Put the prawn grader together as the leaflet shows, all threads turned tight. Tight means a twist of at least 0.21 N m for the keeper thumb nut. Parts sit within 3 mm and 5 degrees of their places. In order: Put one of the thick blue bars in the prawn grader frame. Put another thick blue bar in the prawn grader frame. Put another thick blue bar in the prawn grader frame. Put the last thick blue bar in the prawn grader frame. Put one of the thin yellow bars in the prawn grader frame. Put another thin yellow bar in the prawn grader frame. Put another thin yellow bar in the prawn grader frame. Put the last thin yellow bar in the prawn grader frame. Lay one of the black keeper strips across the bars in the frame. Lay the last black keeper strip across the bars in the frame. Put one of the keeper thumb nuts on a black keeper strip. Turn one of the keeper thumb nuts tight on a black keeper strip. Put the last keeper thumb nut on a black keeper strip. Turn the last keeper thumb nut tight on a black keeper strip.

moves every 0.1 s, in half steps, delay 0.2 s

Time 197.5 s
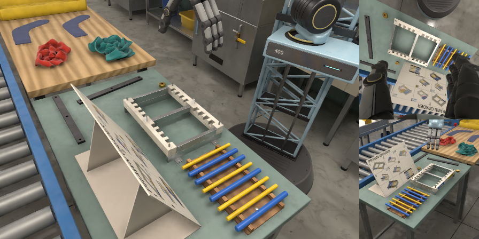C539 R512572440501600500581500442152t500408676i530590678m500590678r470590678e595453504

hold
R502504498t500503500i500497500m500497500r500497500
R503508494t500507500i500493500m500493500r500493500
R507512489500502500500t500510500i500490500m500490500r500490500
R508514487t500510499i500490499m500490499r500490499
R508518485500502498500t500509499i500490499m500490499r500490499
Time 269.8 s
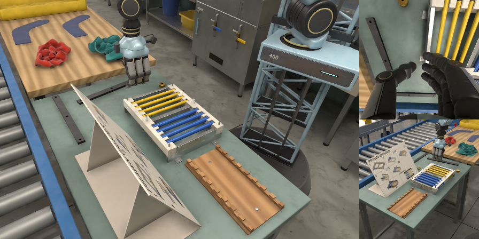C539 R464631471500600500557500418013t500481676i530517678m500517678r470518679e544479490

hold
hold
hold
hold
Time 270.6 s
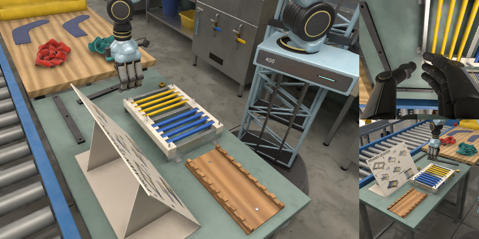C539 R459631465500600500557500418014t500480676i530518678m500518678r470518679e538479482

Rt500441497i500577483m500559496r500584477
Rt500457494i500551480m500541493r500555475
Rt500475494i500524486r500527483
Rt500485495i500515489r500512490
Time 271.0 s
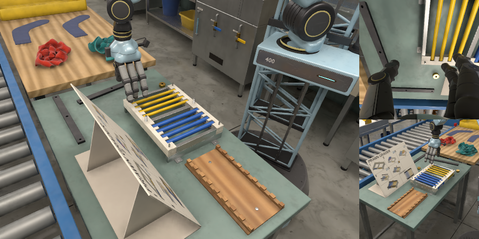C539 R459631465500600500557500418128t500427682i530601673m500578682r470606671e538479482

Ri500512490
R500500502t500498498m500499500
R497500504t500504499m500495500
R493500509t500508500m500492500
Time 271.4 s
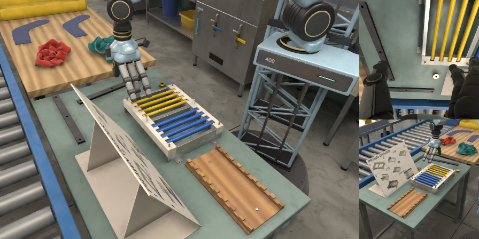C539 R459631465500600500557500418152t500408676i530622659m500590678r470624658e538479482

R492500513t500509500m500490500
R490500515t500510500m500490500
R490500517t500509499m500490499
R488502518t500507499m500490499
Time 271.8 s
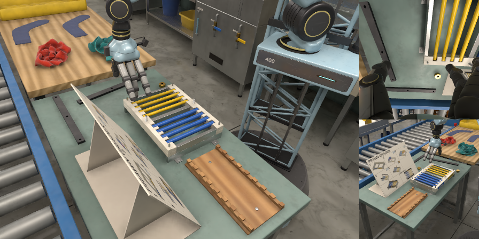C539 R458631467500600500557500418138t500417676i530625657m500579679r470625657e538479483

R487500520t500506500m500490500
R485500520t500506500m500490500
R485502522500498500500t500507500m500489500
R483502524500496500500t500508500m500488500
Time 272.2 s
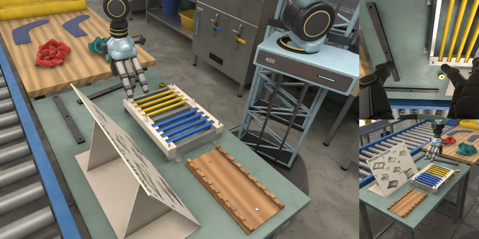C539 R455631471500600500557500418117t500426676i530625657m500566678r470625657e536480485

R481500527t500509500m500488500
R480500529500496500500t500509500m500489500
R480502529t500509499m500489494
R480502529498496498500t500509500m500489489
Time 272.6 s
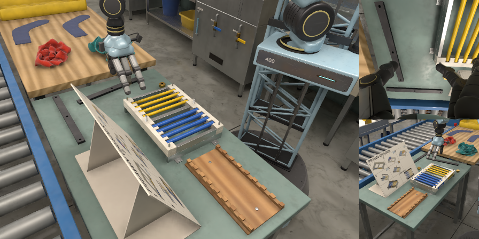C539 R451631476500600500559500419094t500435676i530625657m500552678r470625657e534482488

R480500529498496498500t500509500m500489485
R480502531500496500500t500509500m500490488
R480502529500496500500t500509497m500490493
R482500529500496500500t500510492m500496497
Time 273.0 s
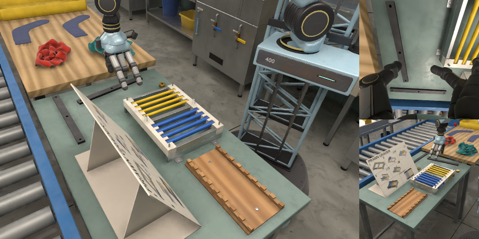C539 R446632483501600498561498421068t500445676i530625657m500537665r470625657e531485493

R480500531498496500500t500511487m500497499
R480502529498494500500t500511485m500498500
R480502531500494498500t500510489m500498500
R480502529t500509494
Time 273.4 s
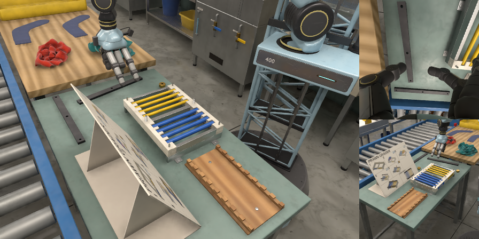C539 R442632489501600498564497423048t500459666i530625657m500530660r470625657e529487497

R480506529500496500500t500501504i500498502m500493498r500498502
R481512527498496500500t500495504i500500501m500499500r500500501
R487520520498496500500t500498499
R492526513t500502497m500503501
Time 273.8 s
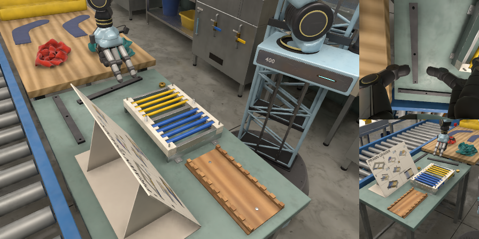C539 R438633495503600498567497426036t500466660i530624657m500526659r470624657e526490501

R495528507500498500500
R496528503500496500500r500501499
R498528502t500504500
R500526500
